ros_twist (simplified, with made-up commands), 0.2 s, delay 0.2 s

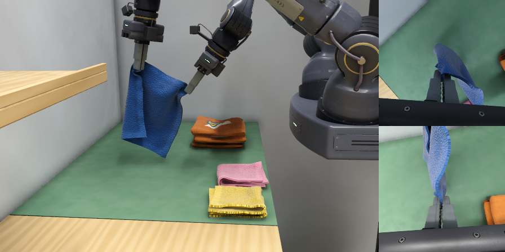R 468 -31 1008, 59 -6 -81, -11 -99 0, 3. L 613 -22 1079, 18 0 -98, -68 -73 -13, 3. Base. Camera 336 1107 1192, 11 -96 -25, -99 -11 -2

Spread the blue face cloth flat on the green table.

right_twist: {linear: {x: -0.029, y: -0.047, z: 0.030}, angular: {x: 0.05, y: 0.15, z: -0.03}}
right_gripper: {position: 0.000}
left_twist: {linear: {x: 0.001, y: -0.055, z: -0.013}, angular: {x: 0.11, y: -0.02, z: -0.54}}
left_gripper: {position: 0.000}
cmd_vel: {linear: {x: 0.000, y: 0.000}, angular: {z: 0.00}}
